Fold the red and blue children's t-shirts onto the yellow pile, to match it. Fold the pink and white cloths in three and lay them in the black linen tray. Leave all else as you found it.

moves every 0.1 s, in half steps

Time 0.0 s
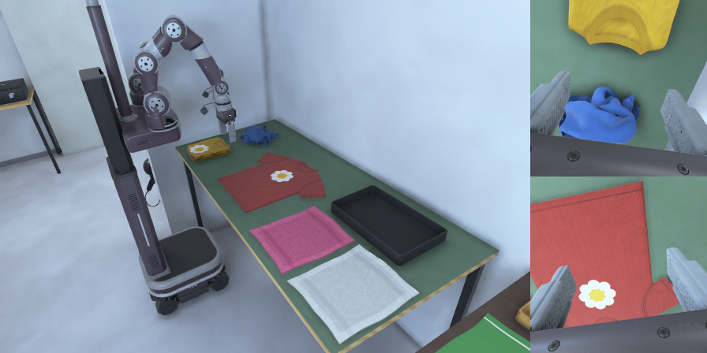C532 R449655594501600500452500588094e413539587 L430666689499600500453500588094e392551679

R498498500 L498498500
B499497500
B498490500
B495481500
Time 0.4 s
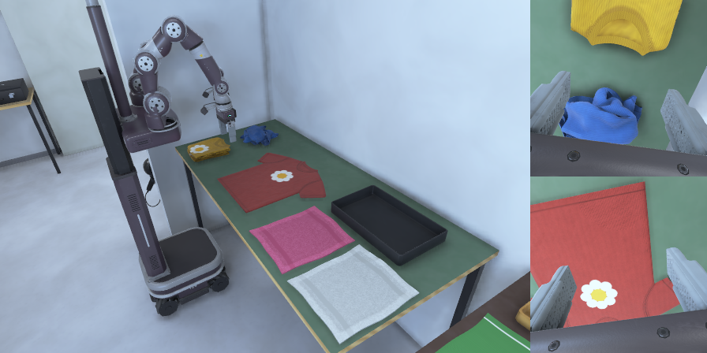C532 R449655592501600500452501588094e413539585 L431666687499600499453500588094e392551677

B493471500
B491462500
B489454500
B487447499
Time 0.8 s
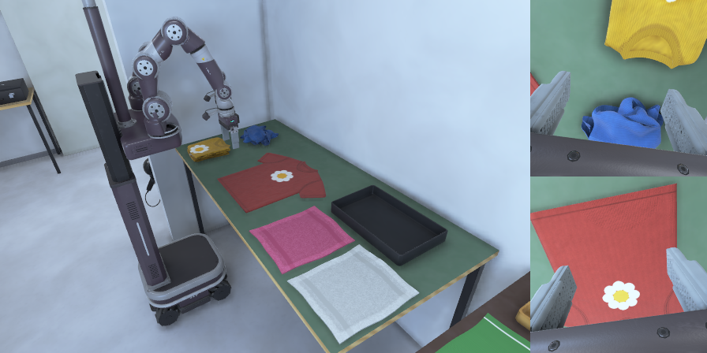C532 R454655574501600500452500588094e417539570 L435666668499600499453500588094e396551661

B486442499
B485438500
B485435500
B484434500
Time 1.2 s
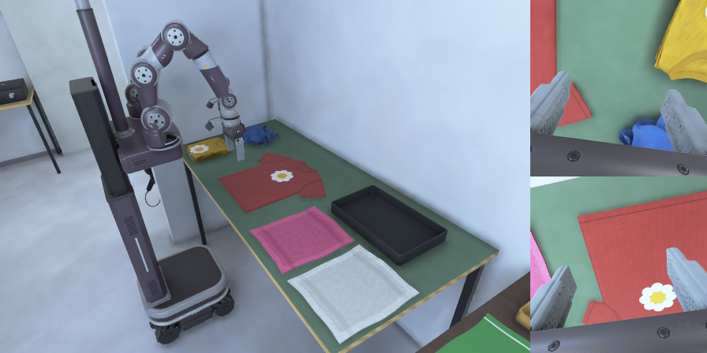C532 R461655546501600500452500588094e424539543 L443666641499600499453500588094e404551634

B484435499
B485437499
R496498501 B486440500
B487445500
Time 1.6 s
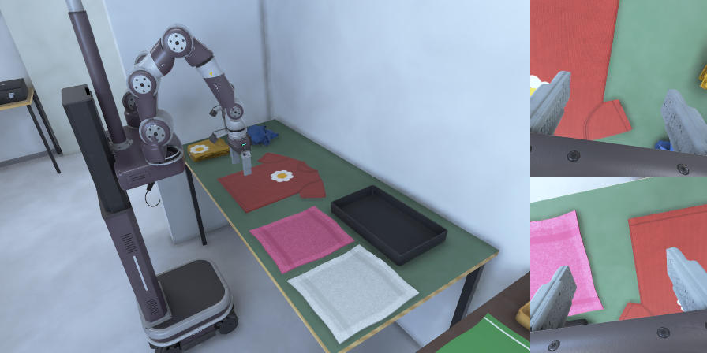C532 R469656518500600500452500588094e432539515 L450666613499600500453500588094e411551607

B488451500
B490458500
B492466500
B494476499
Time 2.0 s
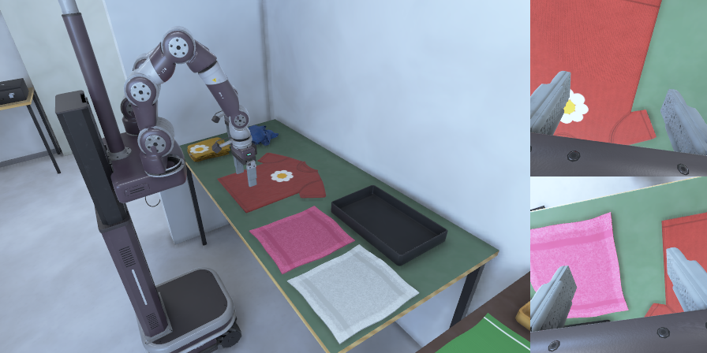C532 R473656501500600501453500588094e437539496 L455666596499600500453500588094e416551588

B496486500
B498494500
hold
hold
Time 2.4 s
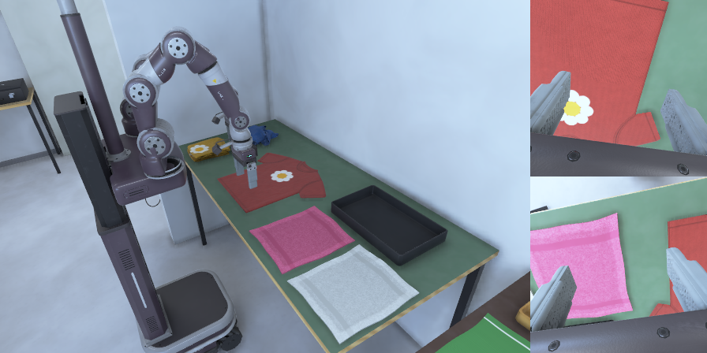C532 R473655499501600500452500588094e437539492 L455666594499600499453500588094e417551584

hold
hold
R497504503500500500460 L495502497500500500460
R494510510500500500460 L490508500500500500460
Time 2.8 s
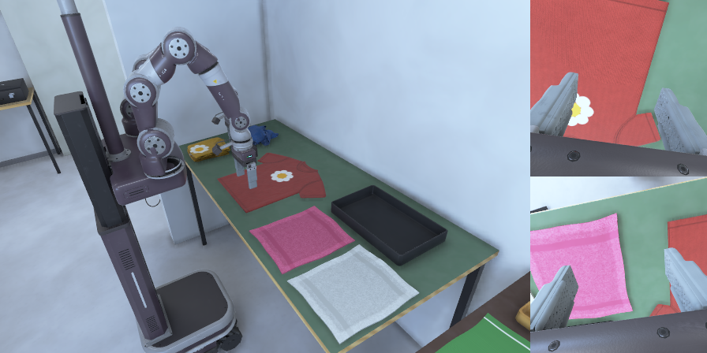C532 R473656500500600500453500588074e438539493 L455666593499600500453500588065e417551584

R491520521500500500460 L484516502500500500470
R489528530 L480522501
R486538536 L475528498
R485544539 L473532499
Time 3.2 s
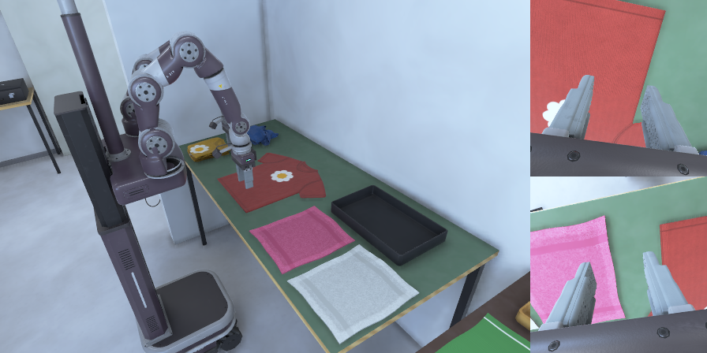C532 R471664506500600500453500588050e442543497 L450672593499600500453500588050e418553585

R486544541 L471534499
R486544543 L471534499
R484544543 L473532499
R484544543 L470532497500498498500
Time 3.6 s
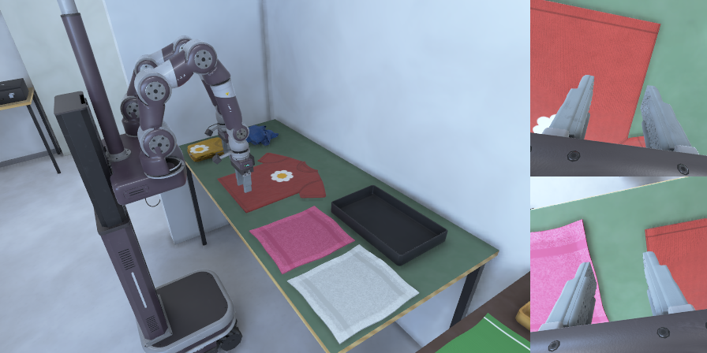C532 R468674516500600500453500588050e448550505 L445680593499600500453500588050e420557586

R484546541 L470534497
R486544543 L471534499
R486544543 L471534499
R486544543 L470534497502500500500
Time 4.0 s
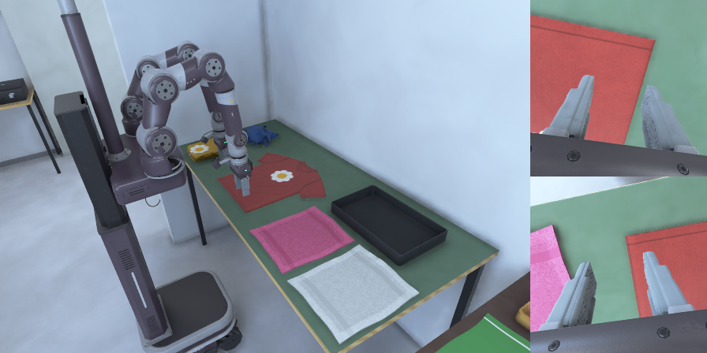C532 R465684525500600500453500588050e451558515 L439688593499600500452500588050e422562588

R486546543 L472534497
R486544541 L473532499
R486540536500498500500 L475528500
R487534532 L477526498
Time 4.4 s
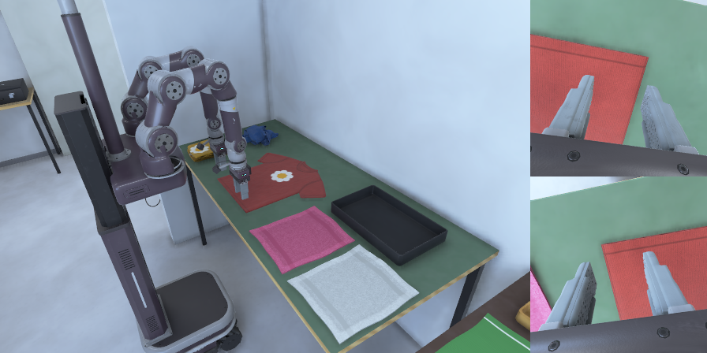C532 R463694534500600499452500588050e452568524 L433695593500600500452500588050e423567589

R492524525e500518515 L483518498e510516508
R495512514e496514509 L489508499e507508504
R497504505e499506504 Le502504501
R498500500e500504502 L498500499
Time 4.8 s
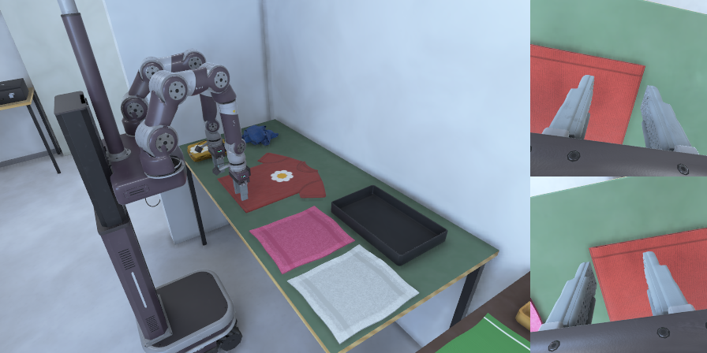C532 R462697537500600500452500588050e452571527 L431697593500600500452500588050e424570590

Re500500500
hold
hold
hold
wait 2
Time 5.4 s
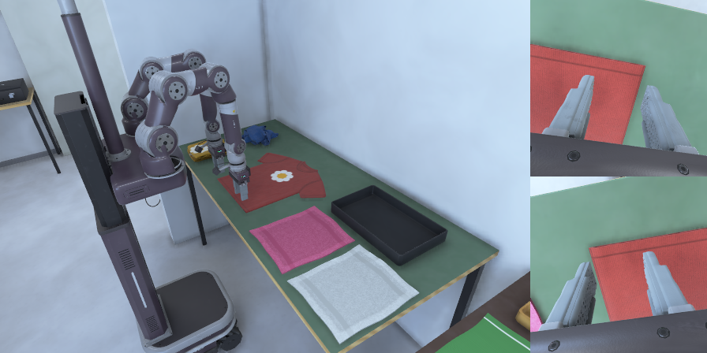C532 R462697537500600500452500588050e452571527 L431697593500600500452500588050e424570590

R498498499 L498496499
hold
hold
hold
R498502500 L498504499
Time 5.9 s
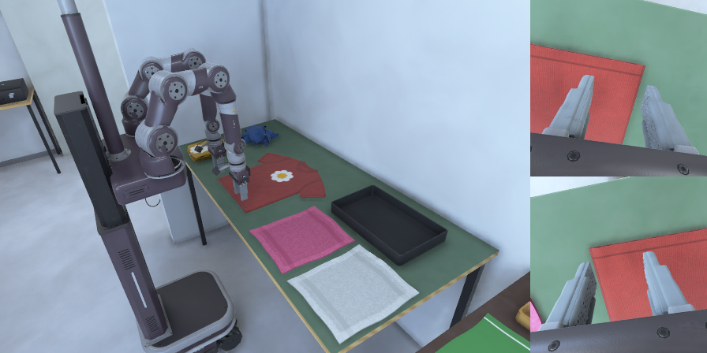C532 R462697536500600500452500588050e452571527 L431697593500600500452500588050e424570590

R498508500 L497510497
R500516498 L497518497
R500524498 L497526497500500498500
R501532498 L499532494
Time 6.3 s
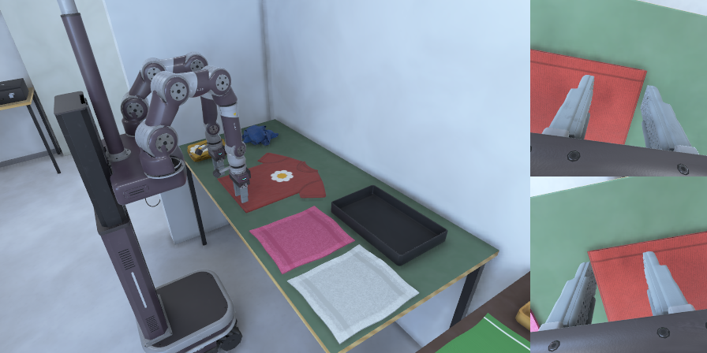C532 R462701536500600500452500588050e453575528 L431701592500600500452500588050e426574590

R500536498 L497536495
R500534500 L497534495
R500528500 L497528495
R500518498 L497518497
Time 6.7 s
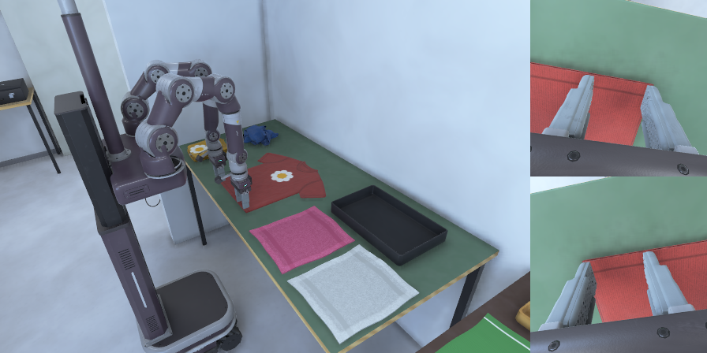C532 R462708537500600500452500588050e455582530 L430708591500600500452500588050e429581591

R500510498 L498510499
L498504499
hold
hold
hold
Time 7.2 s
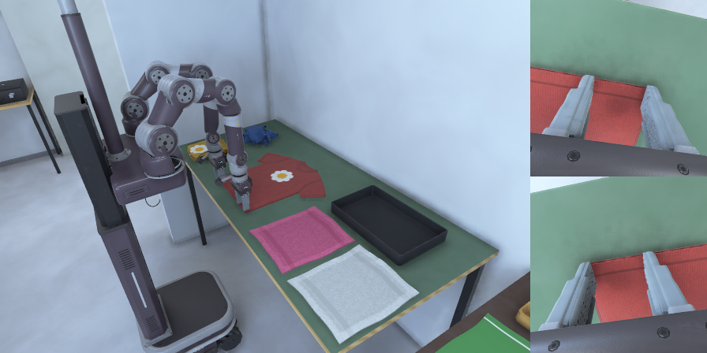C532 R462710536500600500452500588050e455583530 L430710591500600500452500588050e429583591

R498502500 L498500500
L498502500
R500502498 L498504499
R500504498 L498504499
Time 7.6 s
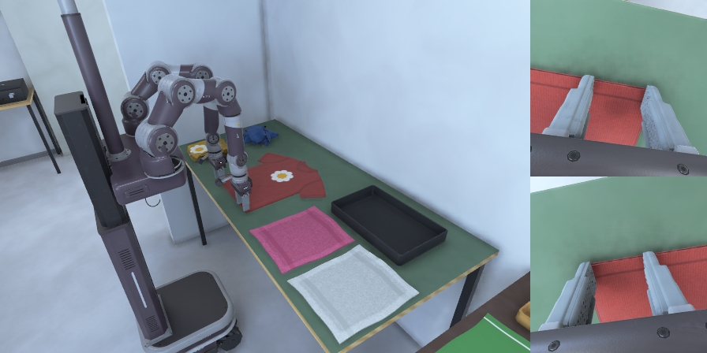C532 R462711536500600500452500588050e456584530 L430711591500600500452500588050e429583591

L500504498
R498502500
R498504500 L498502500
L498502500
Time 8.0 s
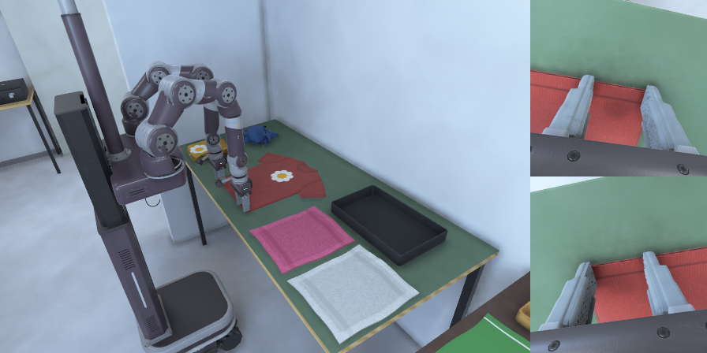C532 R462712537500600500452500588050e456585530 L430712591500600500452500588050e430584591

R500500498
R500500498 L500500498
R498500499500502500500
hold
hold
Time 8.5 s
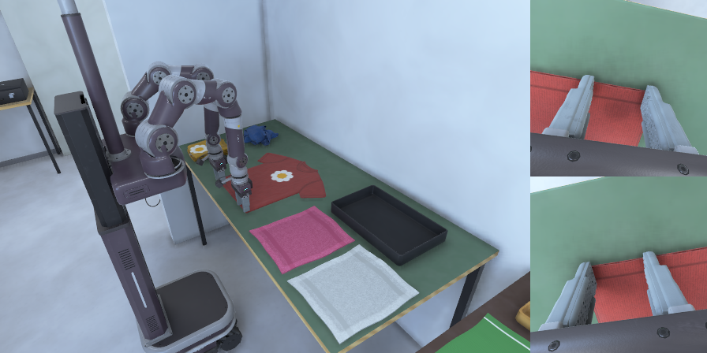C532 R462712536500600500453500588050e456585530 L430712591500600500452500588050e430585591

R500500498 L498500500
R500502498 L498502500
R498502500 L498502499
R498502500 L498502499
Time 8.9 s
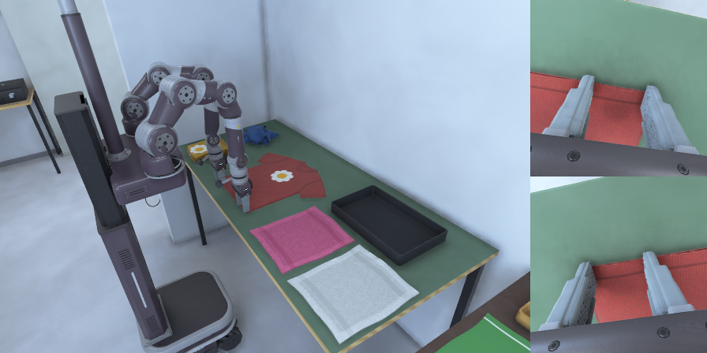C532 R462712536500600500453500588050e456586530 L430713591500600500452500588050e430585591

L498504499
R500502498
L498504499
R498504499
hold
L498502499
R498502499
hold
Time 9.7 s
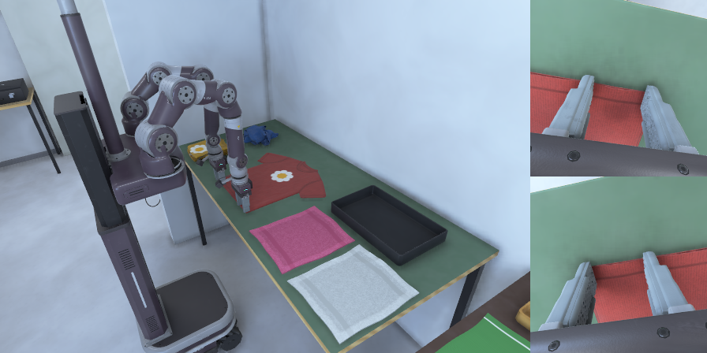C532 R462712536500600500453500588050e456586530 L430713591501600500452500588050e430585591

hold
R497502503500500500490 L500504494500500500490
R491502513500500500490 L507502486500500500490
R488502519500500500490 L509502479500500500490
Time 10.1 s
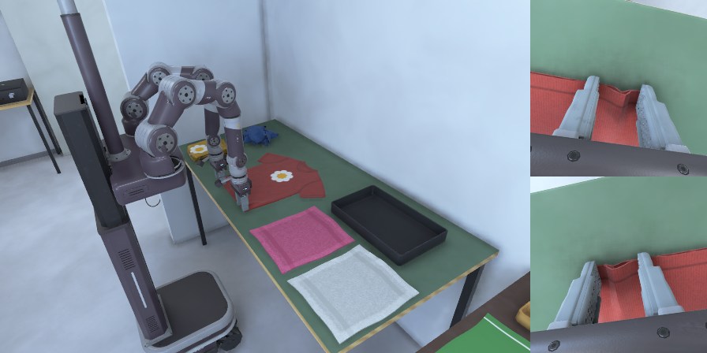C532 R461712538500600500453500588033e455586531 L431713589500600500452500588031e430585589

R486502520500500500490 L511504477500500500490
R489502515500500500490 L508502482500500500490
R496504507500500500490 L504502491500500500490
R499502502500500500490 L500504498500500500490
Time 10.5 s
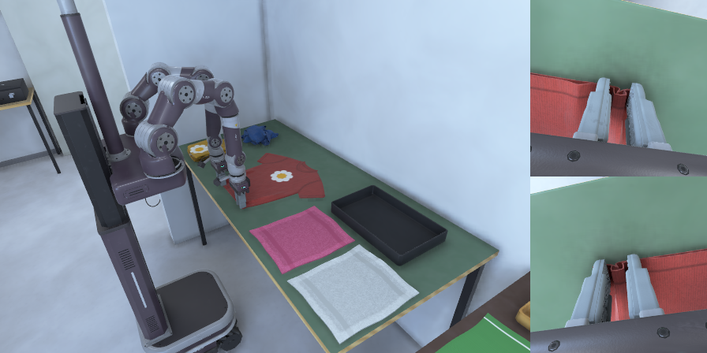C532 R460712541500600500453500588014e453586534 L433713586500600500452500588011e431585586

R498502500500500500490 L500504500500500500490
R500504500500500500493 L500502498500500500494
R500504500500500500494 L500502498500500500494
L498504500
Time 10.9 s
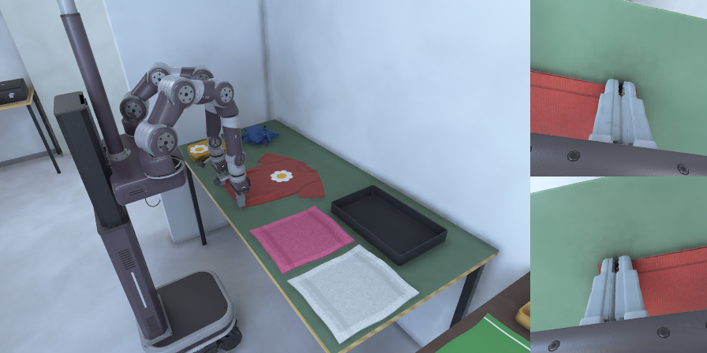C532 R460712541500600500453500588004e453586534 L433713586500600500452500588004e431585586

R498502500
hold
hold
hold
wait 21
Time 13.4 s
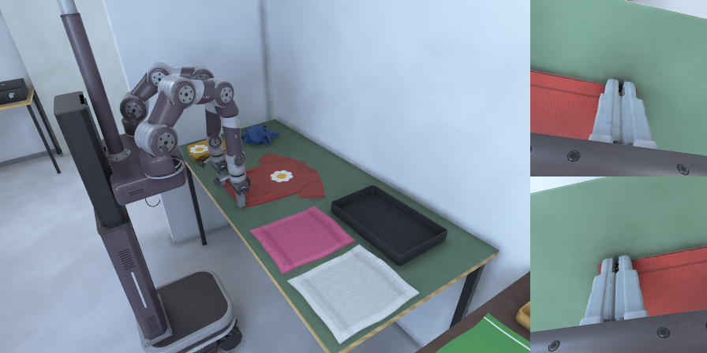C532 R460712541500600500453500588004e453586534 L433713586500600500452500588004e431585586

R498496500 L498496499
R500488500 L498488499
R500474500e488478486 L500474500
R498458499501498498500 L500458500
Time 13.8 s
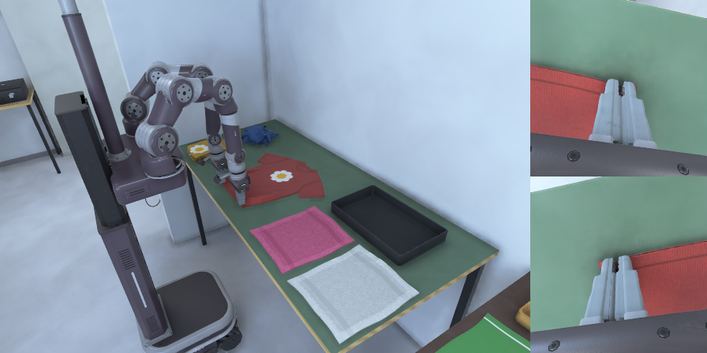C532 R460708541500600500453500588004e452583532 L433709586500600500452500588004e431583586

R498448499 L498448499500502500500
R498442499 L498442499
R500442500 L498440500500500498500
R500442502500500498500 L498440500
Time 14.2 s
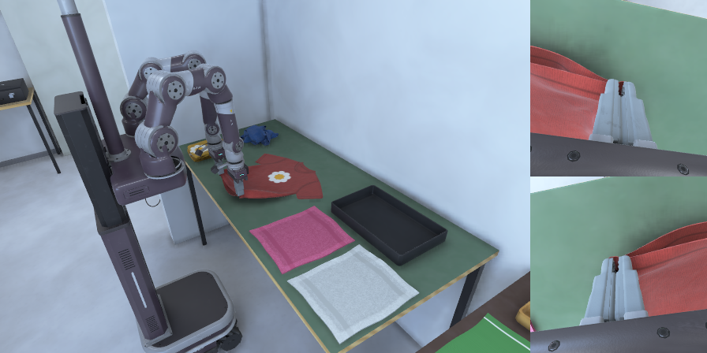C532 R460696541501600501452500588004e448572529 L433696586501600500452500588004e426571585

R498442500501500498500 L498442500501500498500
R498440500501500498500 L498442500
R498440500501500498500 L498440500501500498500
R499442502 L499440502
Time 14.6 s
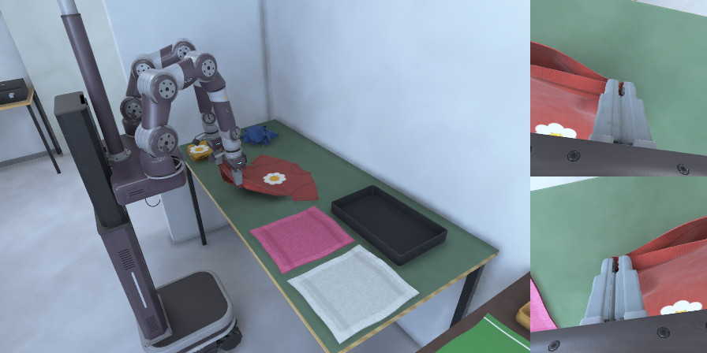C532 R460683541503600502452500588004e443561524 L433683587503600501453501588004e419559583

R499442502500500498500 L497442503502500500500
R499442502501500498500 L497440503503500497500
R497442503501500498500 L497440503
R497442503 L497442503
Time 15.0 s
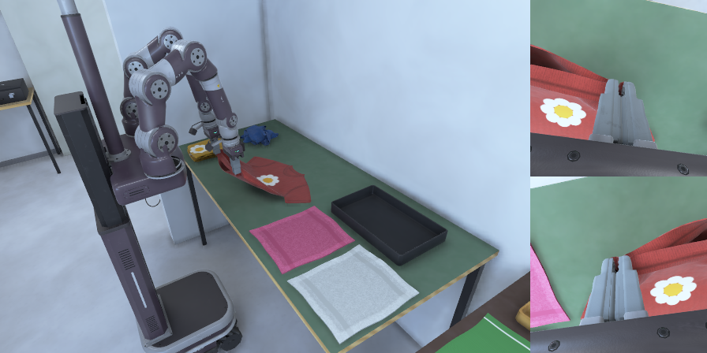C532 R460670542505600503452500588004e437551519 L432670588505600502453500588004e409548581

R499446502500500498500 L497448503501500498500
R499454502 L499456502
R497468503500500498500 L499468502
R499480502 L498480500
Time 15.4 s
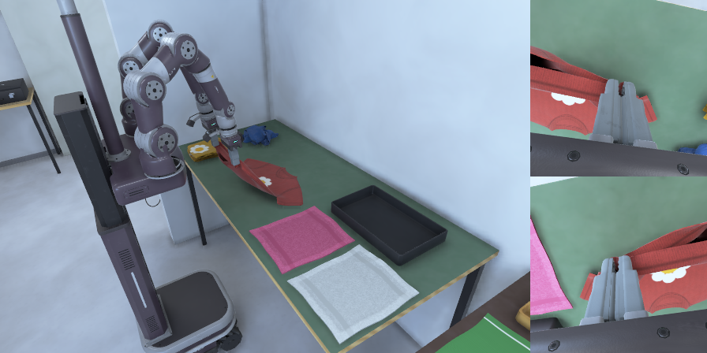C532 R459661543507600503452500588004e432545514 L432662588506600503453500588004e402541580

L498490500
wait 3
R498498499
hold
hold
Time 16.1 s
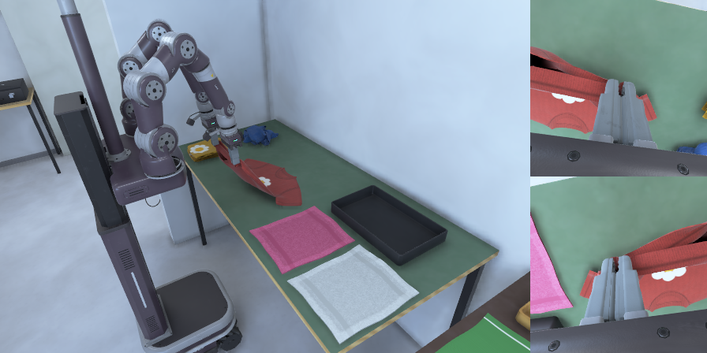C532 R459661543506600503452500588004e432544514 L432661588506600503453500588004e401540580

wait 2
R498492500502500500500 L498492500
R498484500501500498500 L498482500501500498500
R496470501503500495500 L496468501503498495500
R494456501503500495500 L496456501503500495500
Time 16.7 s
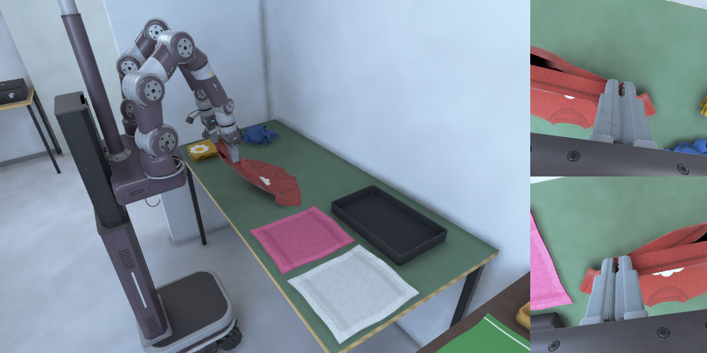C532 R459657543508600505452500587004e429542512 L432658589508600504452500588004e397538579

R495444503503502495500 L495446503503500495500
R497440505502502493500 L495440505504500493500
R497438505504500493500 L496438507504500493500
R498436507504500493500 L497436505505500495500
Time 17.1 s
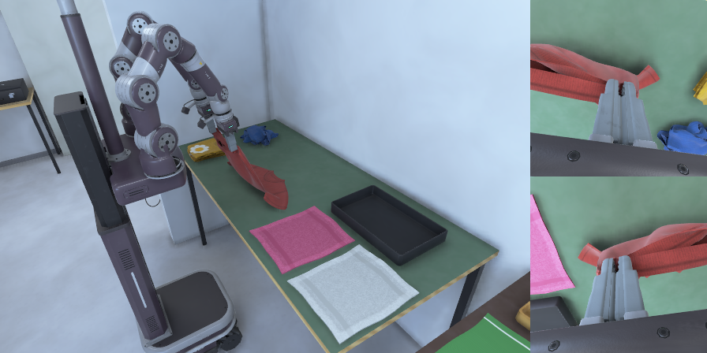C532 R459644544513599507452500588004e422536504 L432645590513599506452501588004e385531576

R497436505502500493500 L497436505505500495500
R497438505502500493500 L497436505504500493500
R498438507504500493500 L495438505504498493500
R498438507504500493500 L496438507504498493500
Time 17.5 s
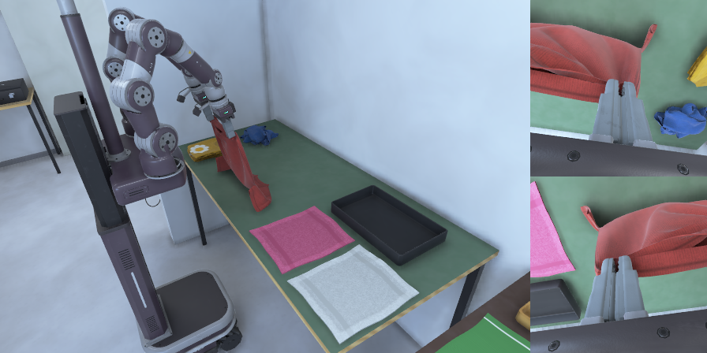C532 R458631546519598510452500588004e415532496 L431631591518598510452500588004e371527572

R497436505502500493500 L498436507504500493500e451486487
R497436505502500493500 L497436505505500495500
R498438507504500493500 L497438505505500495500
R498438507505500495500 L498438507502500493500
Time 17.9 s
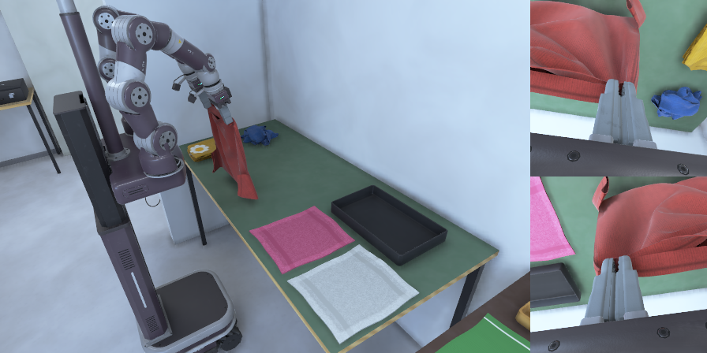C532 R458617547524596513452500588004e409529489 L431617592524596513452500588004e360525569

R498436507505500495500 L498436507502500493500
R500440506502500493500 L497438505505500495500
R499446504502500493500 L497444505505498495500
R499452504503500495500 L497452505503498495500
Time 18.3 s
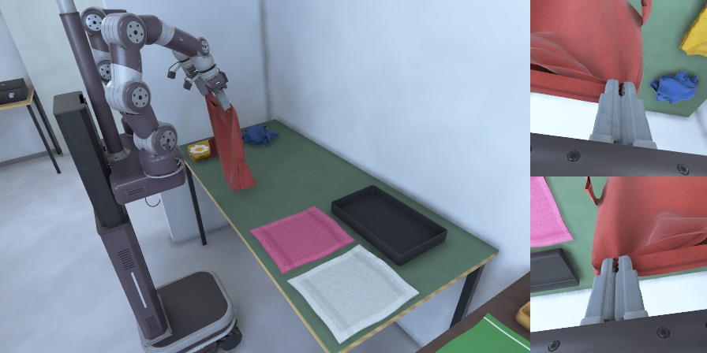C532 R457603548528595516452499588004e406527484 L430604594528595516452500588004e351525567

R499466502501500496500e496482493 L499466504503500497500e489502497
R500480502 L500480502501500498500
R501492504 L502492501
hold
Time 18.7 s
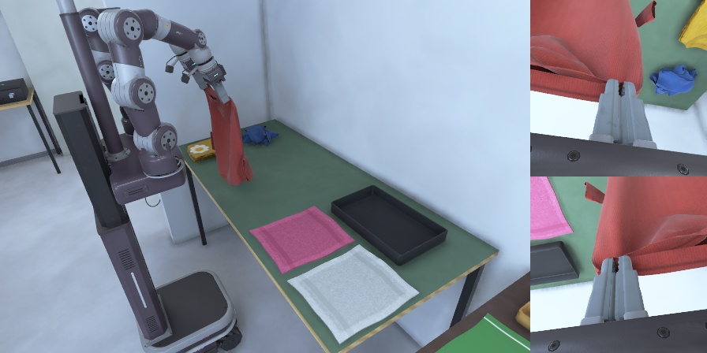C532 R457598549530594517452500588004e405524483 L430599594530594516452500587004e349526566

R500500498
hold
hold
hold
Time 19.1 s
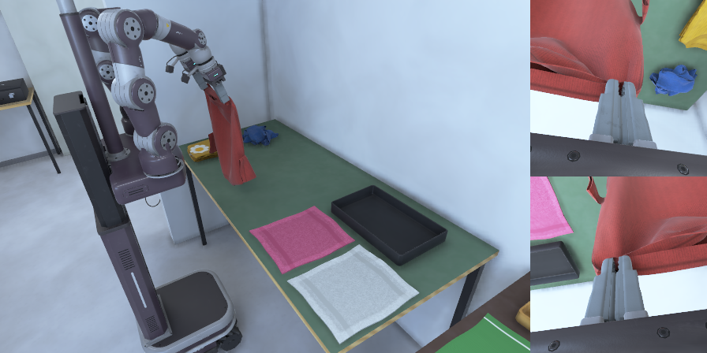C532 R457598549530594517452500588004e405524483 L430599594530594516451500587004e349526566

hold
R502500500502500500500
hold
R500500500
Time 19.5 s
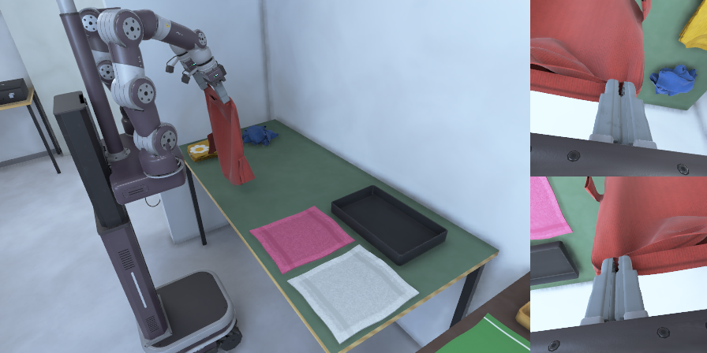C532 R457598549530594517452499588004e405524483 L430599594530594516451500587004e349526566

hold
hold
hold
hold
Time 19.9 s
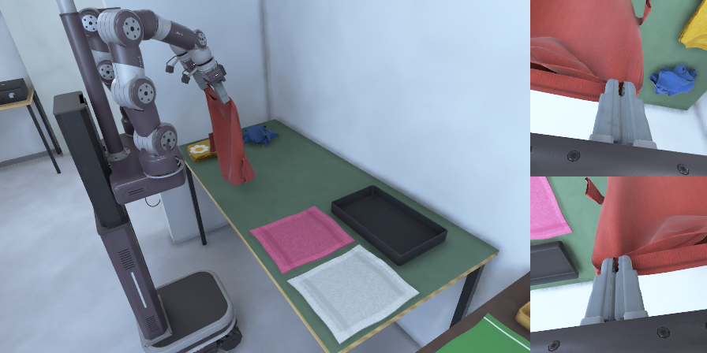C532 R457598549530594517452499588004e405524483 L430599594530594516451500587004e349526566

hold
hold
hold
hold
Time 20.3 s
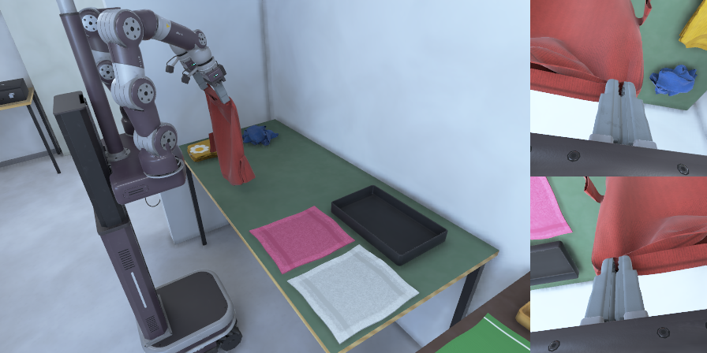C532 R457598549530594517452499588004e405524483 L430599594530594516451500587004e349526566

hold
hold
hold
hold
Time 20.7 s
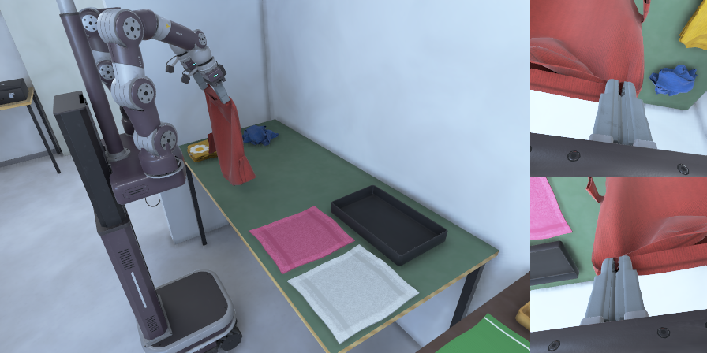C532 R457598549530594517452499588004e405524483 L430599594530594516451500587004e349526566

hold
hold
hold
hold
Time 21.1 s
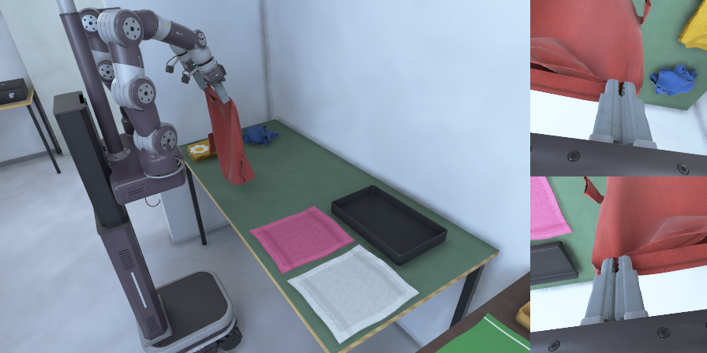C532 R457598549530594517452499588004e405524483 L430599594530594516451500587004e349526566

hold
hold
hold
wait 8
R495504497 L496504499
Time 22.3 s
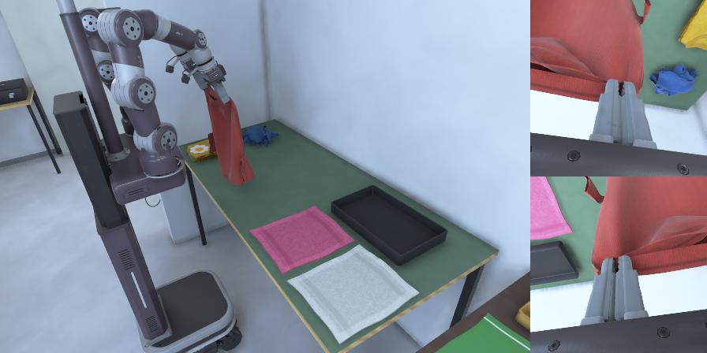C532 R457599549530594517452499588004e405524483 L430599594530594516451500587004e349526566

R490512492498500500500 L490512494
R483524490497500503500 L483524492500502502500
R479532489 L481534488499502504500
R483536492497500503500 L485536491497500505500
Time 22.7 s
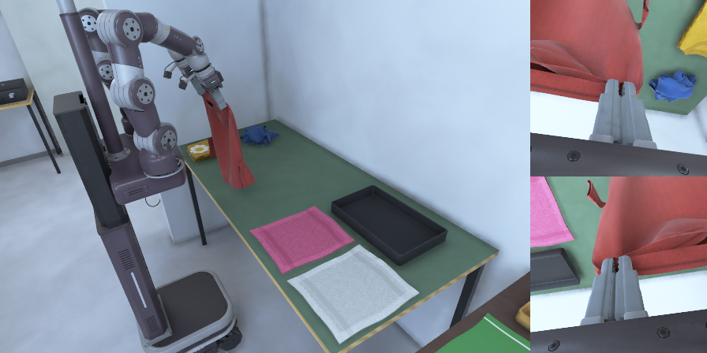C532 R453605547529594516452500588004e405525482 L426605592528595516452500588004e348526566

R495538495497500505500 L493536498497500505500
R514532505e518496529 L512532507
R531526515499500502500e524496537 L531526515
R543524524e533500547 L545524524499500502500
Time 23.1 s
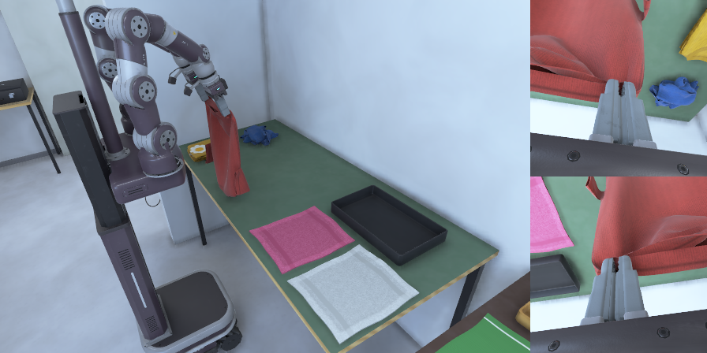C532 R457612549526595514452500588004e408524488 L430612594526595515452500588004e355524568

R550522527e537504548 L550522529
R548524525500500502500 L548524527
R541526523499500502500 L543526522500500500500
R538528519 L536528520
